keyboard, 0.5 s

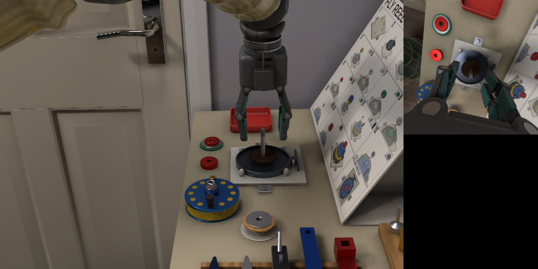R 88 460 860, 1 100 0, 100 -1 -6, 58. Camera 548, -3 48 88, 100 6 0

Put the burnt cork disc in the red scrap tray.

> f33
